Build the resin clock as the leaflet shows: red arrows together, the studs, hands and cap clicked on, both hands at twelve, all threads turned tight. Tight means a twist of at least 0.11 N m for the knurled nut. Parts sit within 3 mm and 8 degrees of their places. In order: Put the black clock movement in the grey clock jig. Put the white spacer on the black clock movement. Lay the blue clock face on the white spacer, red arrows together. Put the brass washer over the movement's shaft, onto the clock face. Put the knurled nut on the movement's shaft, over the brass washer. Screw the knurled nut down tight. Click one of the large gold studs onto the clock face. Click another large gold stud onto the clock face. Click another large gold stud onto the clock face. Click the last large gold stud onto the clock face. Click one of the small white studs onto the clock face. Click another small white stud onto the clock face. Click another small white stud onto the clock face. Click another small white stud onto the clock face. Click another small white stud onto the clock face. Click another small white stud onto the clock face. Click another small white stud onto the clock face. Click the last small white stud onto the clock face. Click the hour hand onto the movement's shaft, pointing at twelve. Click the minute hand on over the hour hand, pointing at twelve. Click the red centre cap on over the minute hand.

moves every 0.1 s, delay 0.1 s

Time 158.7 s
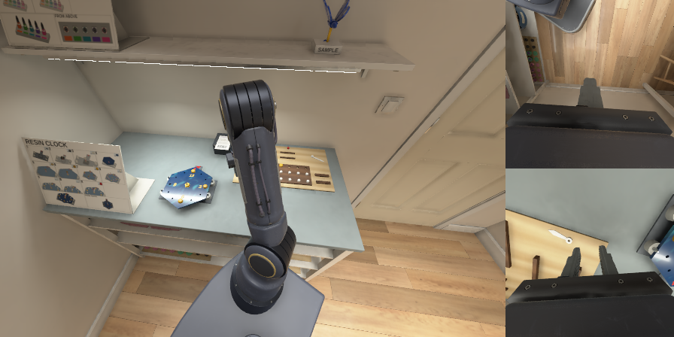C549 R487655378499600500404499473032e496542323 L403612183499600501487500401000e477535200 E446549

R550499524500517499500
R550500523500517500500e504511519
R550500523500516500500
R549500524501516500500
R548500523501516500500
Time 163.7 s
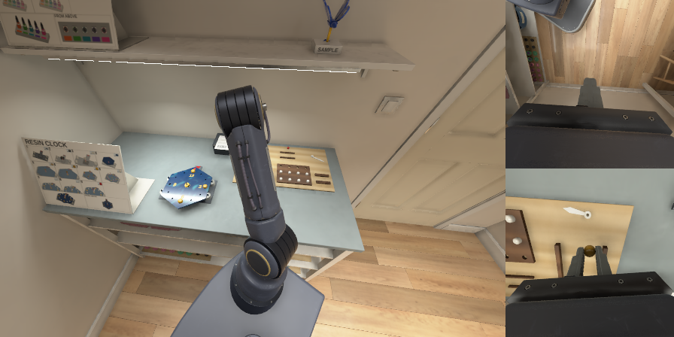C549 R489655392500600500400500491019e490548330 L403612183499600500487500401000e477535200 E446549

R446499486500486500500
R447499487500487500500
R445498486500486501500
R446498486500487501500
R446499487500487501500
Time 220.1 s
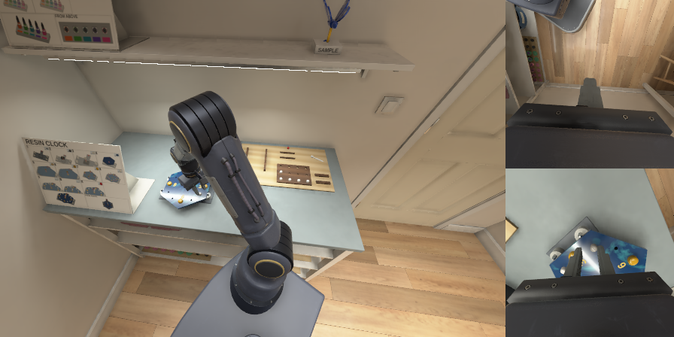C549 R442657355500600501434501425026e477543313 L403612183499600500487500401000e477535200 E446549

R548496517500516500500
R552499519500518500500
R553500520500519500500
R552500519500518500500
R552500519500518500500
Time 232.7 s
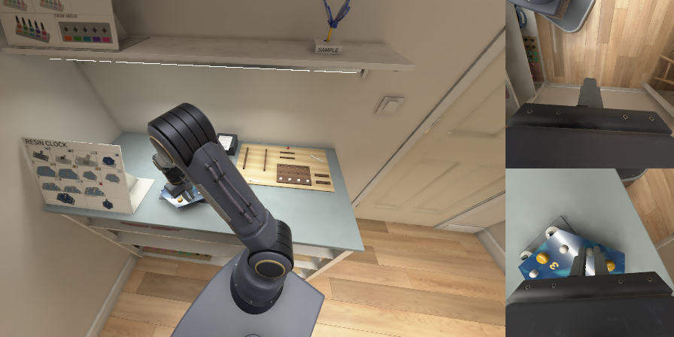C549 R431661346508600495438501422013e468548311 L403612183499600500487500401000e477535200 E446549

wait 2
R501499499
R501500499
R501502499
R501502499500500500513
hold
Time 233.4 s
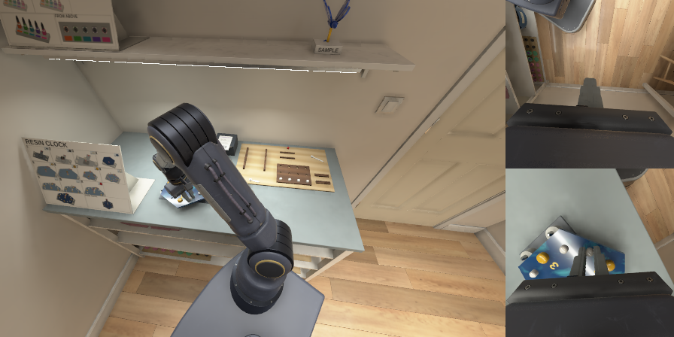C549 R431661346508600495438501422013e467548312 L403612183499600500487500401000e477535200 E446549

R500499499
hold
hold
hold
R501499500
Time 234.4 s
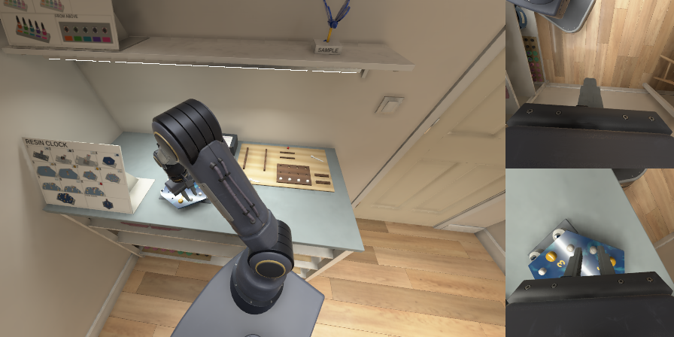C549 R434656347508600494435501424026e471546311 L403612183499600500487500401000e477535200 E446549

R549495510501514501500
R554499511501516500500
R554500511501516500500
R554500511501516500500
R555500511501516500500
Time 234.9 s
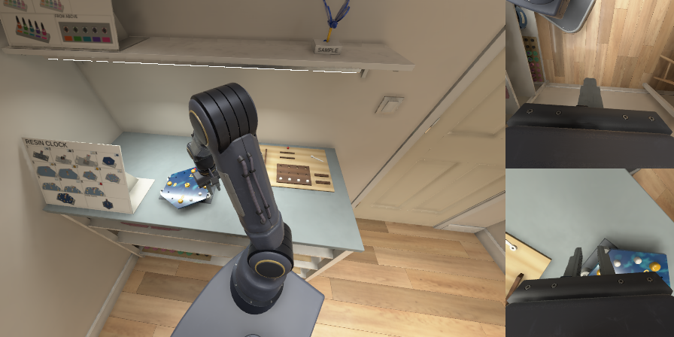C549 R460654353505600494417501444026e487539312 L403612183499600500487500401000e477535200 E446549

R555500511501516501500e527495501
R554500511501516501500
R554500511501516500500
R555500511501516500500
R555500512501516500500
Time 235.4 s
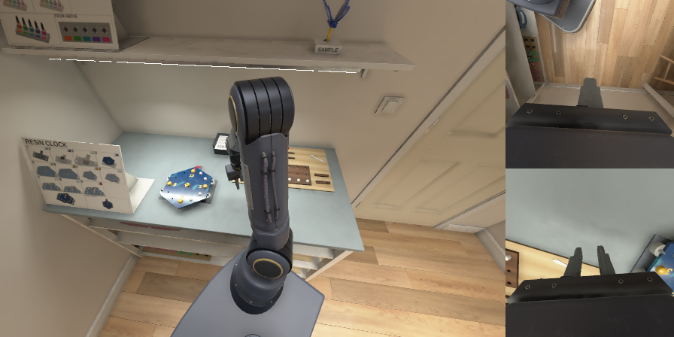C549 R489655359502600495404500472026e502537313 L403612183499600500487500401000e477535200 E446549

R555500512501516499500
R555500512501516499500
R554500511502516499500
R554500511502516500500
R555500511501516500500
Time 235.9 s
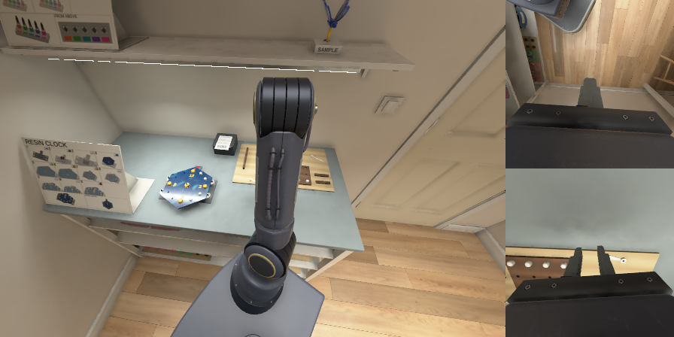C549 R518655366500600497400500501026e511537316 L403612183499600500487500401000e477535200 E446549

R555500512501516499500
R553500512501516499500
R553500511501516499500
R555500512502516500500
R552500511502515500500
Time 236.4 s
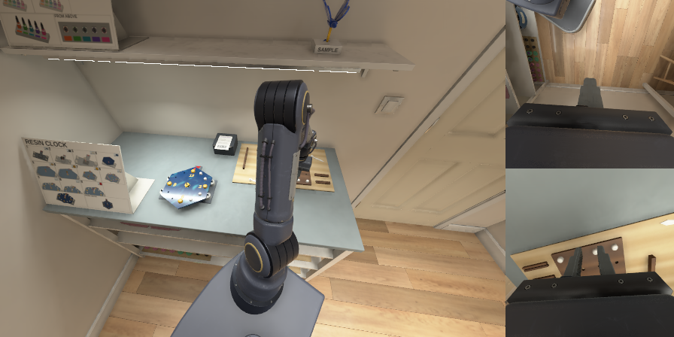C549 R547655373500600498405501531026e513542326 L403612183499600501487500401000e477535200 E446549

R547500509501513499500
R533500506501510499500
R519499504501506500500
R508499501
hold
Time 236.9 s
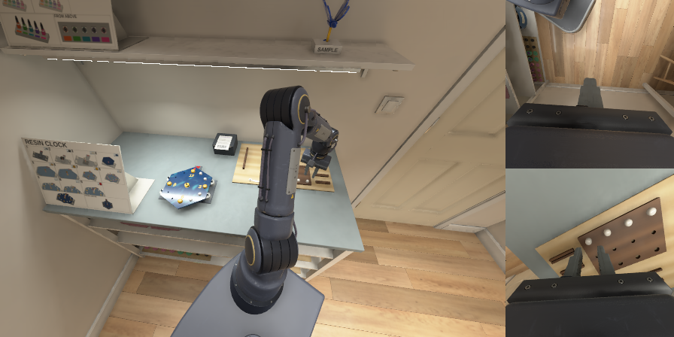C549 R566655377500600500412500548026e516550337 L403612183499600500487500401000e477535200 E446549

hold
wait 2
R500499499
R499499499
hold
hold
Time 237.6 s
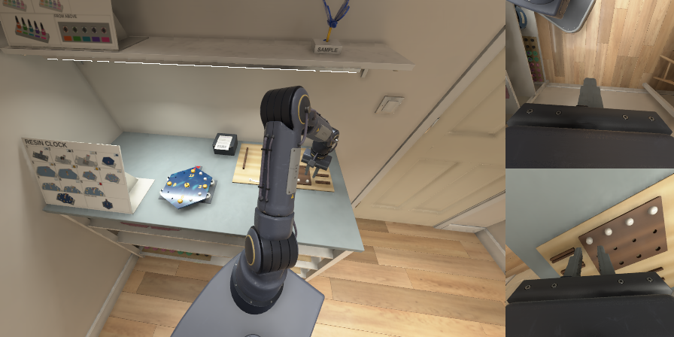C549 R566655377500600500412500548026e517550337 L403612183499600500487500401000e477535200 E446549

hold
R499505499
R499513499500501500500
R499518499
R499519498
R499518499
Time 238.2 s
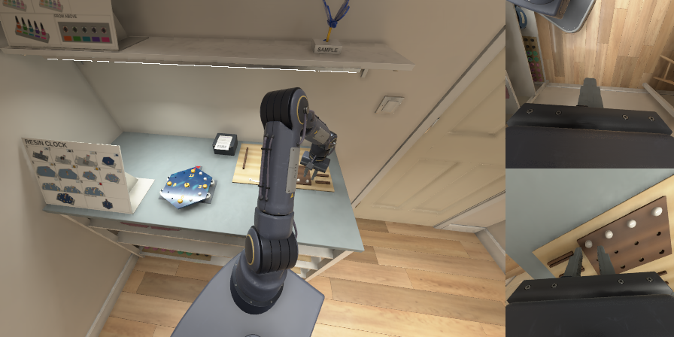C549 R565660377500600500412500548026e517552340 L403612183499600500487500401000e477535200 E446549

R500514499
R500508499e498507507
R500503499e497504504
Re499501502
hold
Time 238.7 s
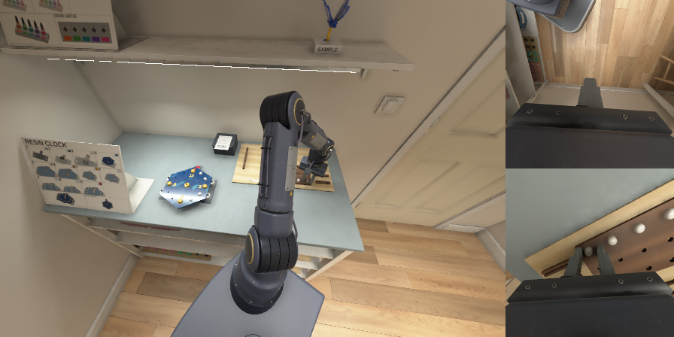C549 R565667376500600500412500548026e517556344 L403612183499600500487500401000e477535200 E446549

hold
R499499499500500500474
hold
hold
hold
hold
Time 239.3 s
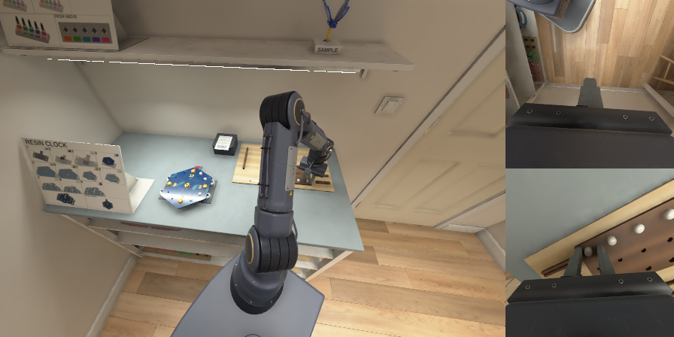C549 R565667376500600500412500548022e517556344 L403612183499600500487500401000e477535200 E446549

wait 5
R499500499
hold
hold
R499494499
R498486499
R493476499500498500500
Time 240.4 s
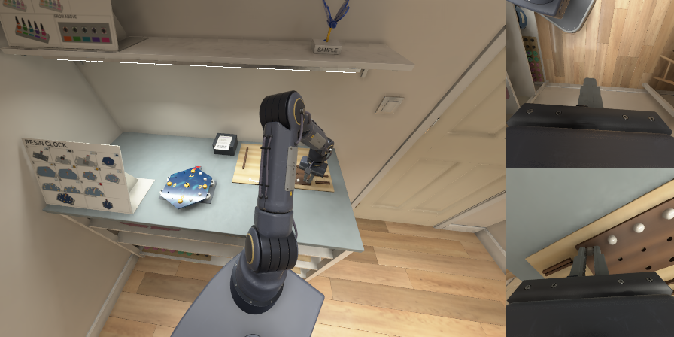C549 R565665376500600500412500548013e516556343 L402612183499600500487500401000e476535200 E446549

R486471497500496500500
R472477494500492500500
R458485492500488500500
R449490491500485500500
R446492490500484500500
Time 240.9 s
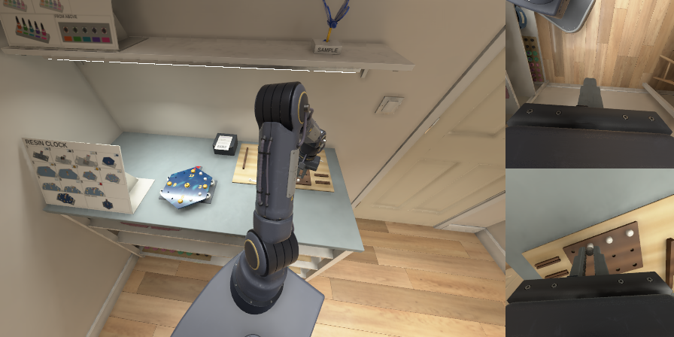C549 R551655374500600500406500535013e513545331 L403612183499600500487500401000e477535200 E446549

R445494490499484500500
R446494490499485500500
R445494490500484500500
R445493490500484501500
R445493490500484501500
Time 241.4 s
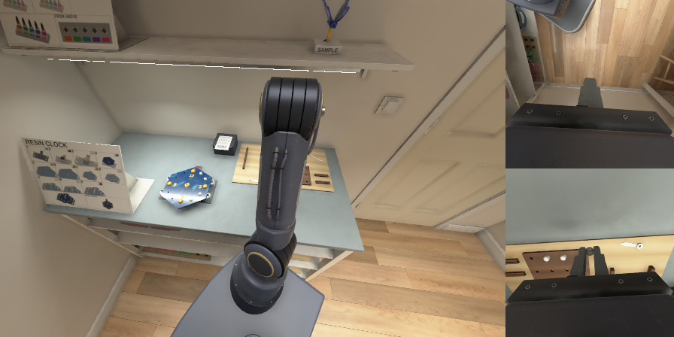C549 R518651368500600500400500503013e515536314 L403612183499600500487500401000e477535200 E446549

R446494490500484500500e495497491
R446494490500484500500
R445494491500484500500
R444496490500484501500
R445498490500485501500
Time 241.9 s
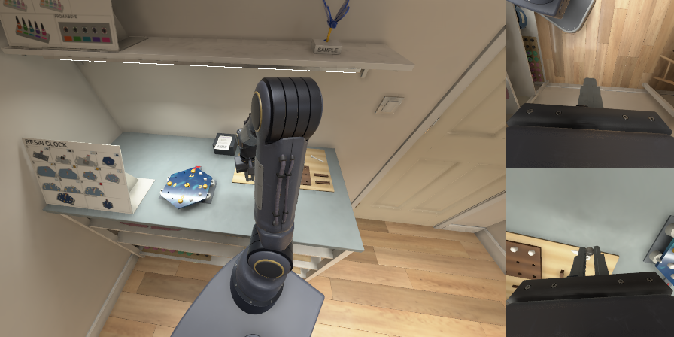C549 R492648364501600500403501476013e511535311 L403612183499600500487500401000e477535200 E446549

R446500490499484501500
R446502490499484501500
R446504490500484501500
R446504490500484500500
R445504491500484500500
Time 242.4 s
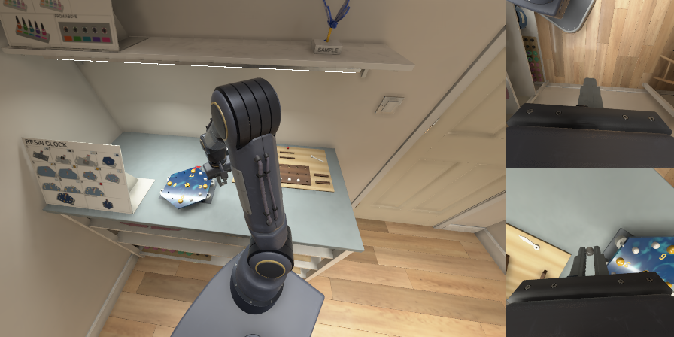C549 R460650358501600500416501446013e492538311 L403612183499600500487500401000e477535200 E446549

R446504491500485501500
R446504490500484501500
R446504490500484501500e466513498
R445504491500484501500
R445505490500484501500
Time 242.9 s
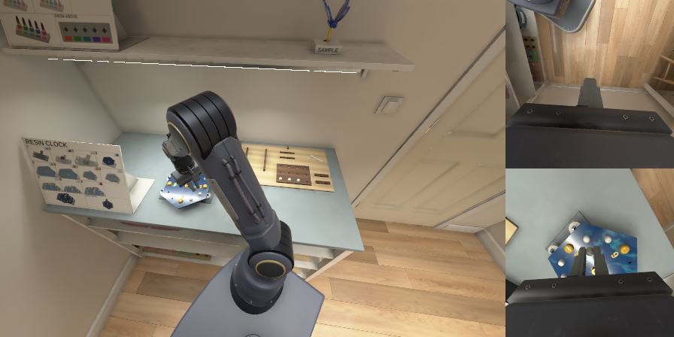C549 R433652354501600500433500426013e477542311 L403612183499600500487500401000e477535200 E446549

R449505491500485501500
R453506491500486501500
R465507493500489500500
R478508496500493500500
R490505498500497501500
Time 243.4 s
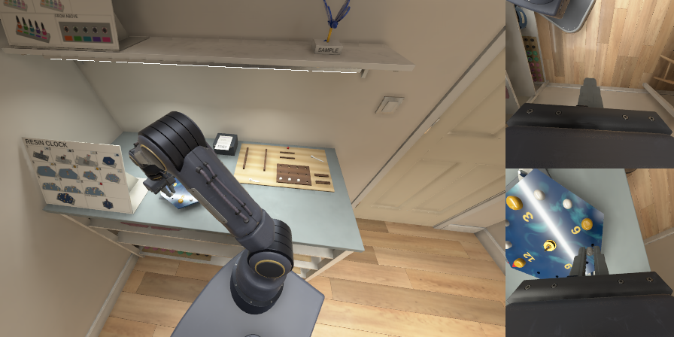C549 R409656349501600500453500412013e461553312 L403612183499600500487500401000e477535200 E446549

hold
hold
hold
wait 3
R503499500
hold
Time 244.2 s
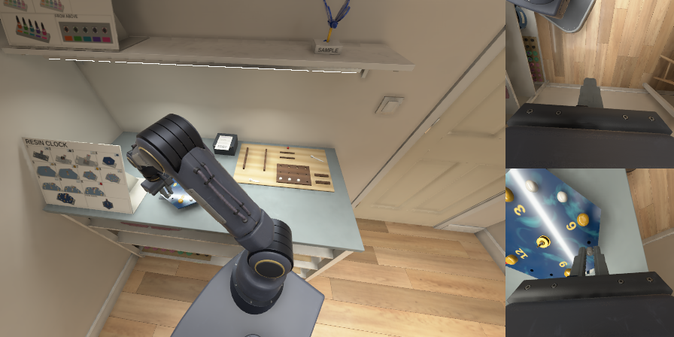C549 R408657349500600500454500411013e460553312 L403612183499600500487500401000e477535200 E446549

hold
hold
R502502499501500500500
R504505498
R504508498
R503510499
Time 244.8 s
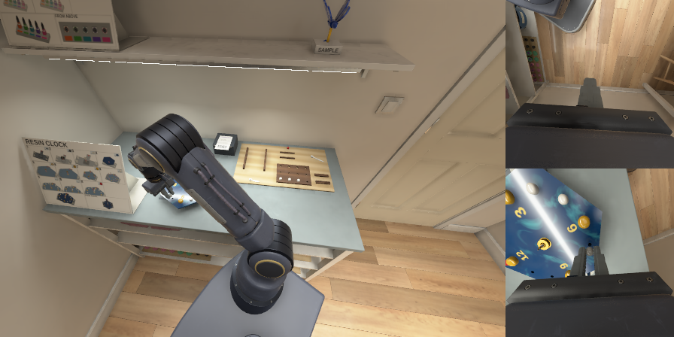C549 R409658349500600500454500411013e460553311 L403612183499600500487500401000e477535200 E446549

R502510499
R501508499
hold
R501502500
hold
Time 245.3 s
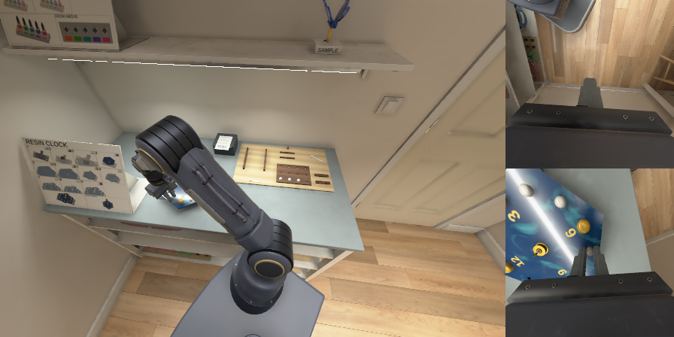C549 R409662349500600501454501411013e459555312 L403612183499600501487500401000e477535200 E446549

hold
R501504500
R501506500
R501508500
R502509500
hold
R502505500
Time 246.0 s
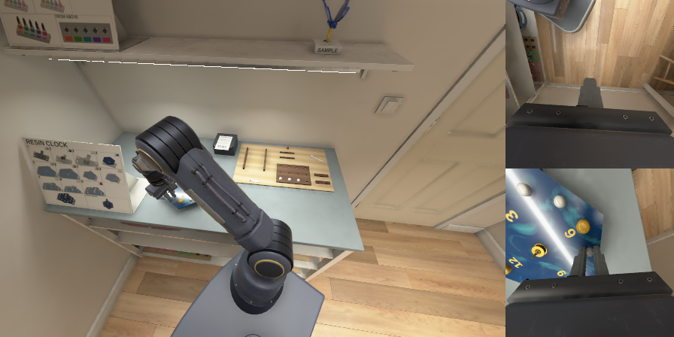C548 R409663349500600501454500411013e459555313 L403612183499600501487500401000e477535200 E446549

R502500500
R502496500
R502494500
R501493500
hold
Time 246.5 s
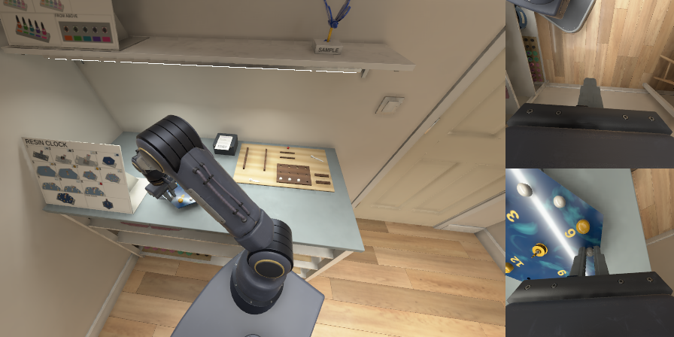C549 R409661348500600500454500411013e460554312 L403612183499600500487500401000e477535200 E446549

hold
hold
R501499499
R501500499
R501501499
R501501500501500500513
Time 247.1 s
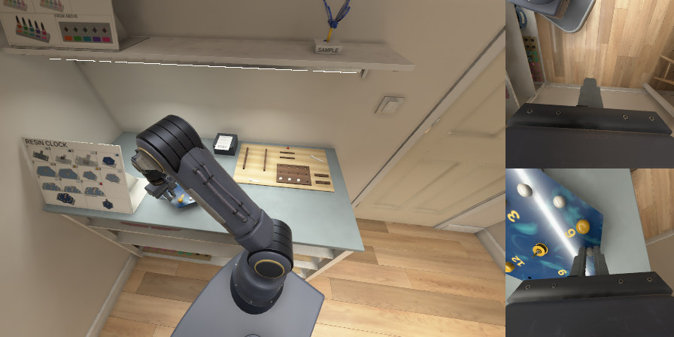C549 R409662348500600500454500411013e459554312 L403612183499600500487500401000e477535200 E446549

hold
R501499500500500500500
hold
R501499500
R502494499
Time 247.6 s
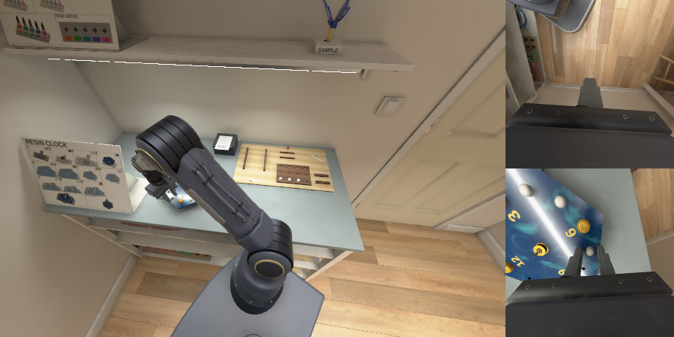C549 R409662348500600501454501411026e459555312 L403612183499600500487500401000e477535200 E446549

R504487500500501500500
R513483502500504500500
R524483504500507500500
R538488507500511500500
R549495509500515500500
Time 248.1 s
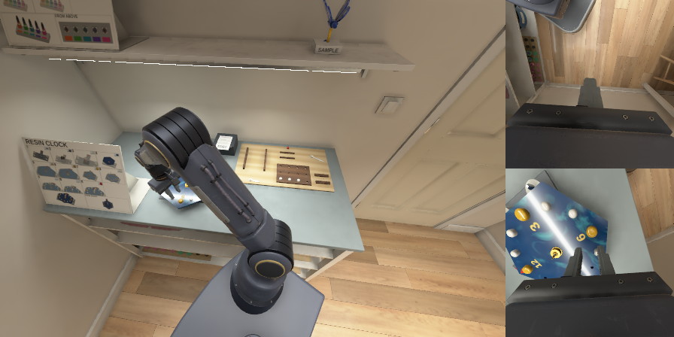C549 R416655350500600501447501415026e465550311 L403612183499600500487500401000e477535200 E446549

R555499510500517500500e526485499
R555500510500517500500
R554500510500517500500
R555500511500517500500
R557500511500517500500
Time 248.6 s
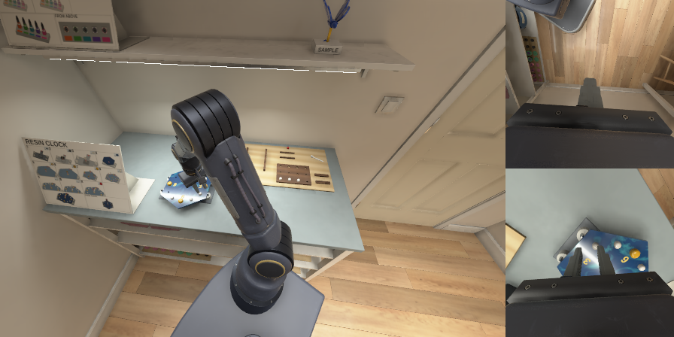C549 R448655356500600500422500438026e482541312 L403612183499600500487500401000e477535200 E446549

R557500510500517500500
R556500510500518499500
R555500510500517499500
R554500510500517500500
R556500510500517500500
